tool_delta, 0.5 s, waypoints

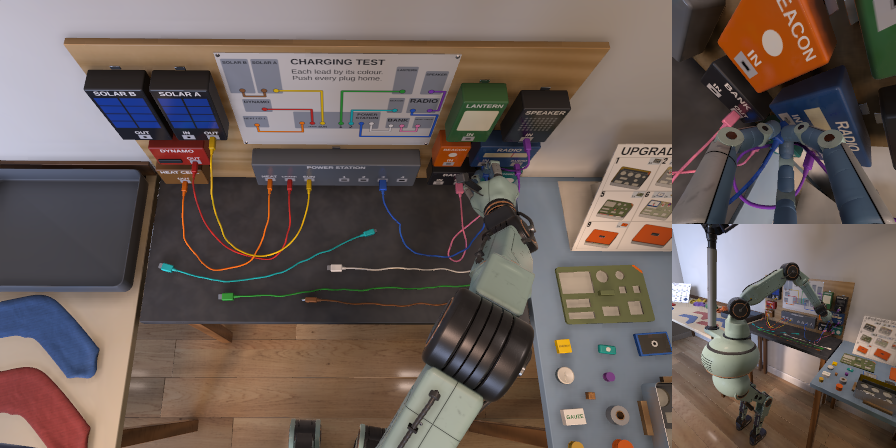R 343 941 479, 9 55 83, 89 -42 18, 6, tips 0 -13 146, 4 3 142, -10 9 146. Base. Camera 1877, 1 94 35, 100 -1 0

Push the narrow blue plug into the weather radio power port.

R501500502500500500494t500511494i494496496m514488491 B500500500
